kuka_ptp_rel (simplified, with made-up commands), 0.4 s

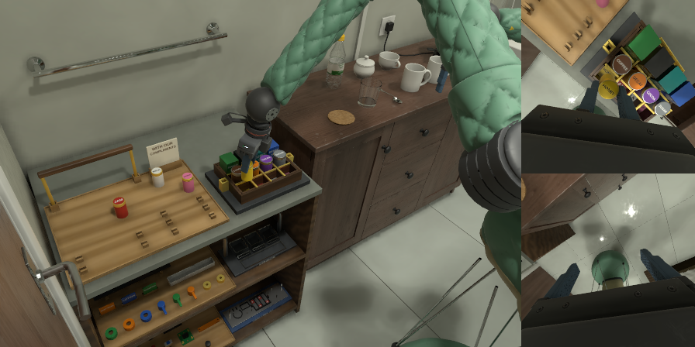R joints 83 44 -78 123 -91 99 -102, 631 -117 1017, 0 0 -100, 0 -100 0, 110. L joints 122 -6 136 123 93 34 121, 568 566 880, 11 14 -98, 76 -65 -1, 33. Torso joints 650. Base. Camera -303 789 1609, 73 -22 -65, -26 -96 3

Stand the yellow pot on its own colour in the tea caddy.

R: PTP_REL {A1 0.04, A2 0.10, A3 0.06, A4 0.14, A5 0.06, A6 0.01, A7 0.04}
L: PTP_REL {A1 -1.97, A2 -0.66, A3 -0.52, A4 -0.12, A5 2.54, A6 1.30, A7 -1.36}
L: GRIP(26.3)
